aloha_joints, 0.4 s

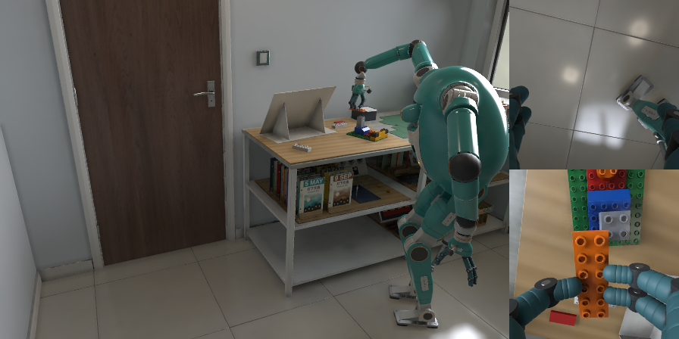R joints 72 118 -76 105 108 -68 -48, 340 -551 923, 0 0 -100, 62 79 0, 18, tips 0 -20 130, 12 16 131, -12 16 130. L joints 25 71 -111 107 -21 -38 -107, -8 395 521, 0 -1 -100, 67 -75 1, 126, tips 0 75 145, 12 -74 147, -12 -74 147. Torso joints 448. Base. Camera 538 1809 1480, 16 -91 -38, -99 -17 0
[0.438, 1.234, -1.943, 1.860, -0.371, -0.669, -1.864, 1.00, 0.000, 0.075, 0.145, 0.012, -0.074, 0.147, -0.012, -0.074, 0.147, 1.248, 2.055, -1.323, 1.839, 1.890, -1.179, -0.839, 0.15, 0.000, -0.020, 0.130, 0.012, 0.016, 0.131, -0.012, 0.016, 0.130, 0.448, 0.000, 0.000, 0.000]

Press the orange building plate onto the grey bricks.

[0.438, 1.234, -1.943, 1.859, -0.372, -0.668, -1.864, 1.00, 0.000, 0.075, 0.145, 0.012, -0.074, 0.147, -0.012, -0.074, 0.147, 1.262, 2.088, -1.285, 1.901, 1.886, -1.216, -0.798, 0.03, 0.000, -0.016, 0.128, 0.012, 0.014, 0.129, -0.012, 0.014, 0.129, 0.448, 0.000, 0.000, 0.000]
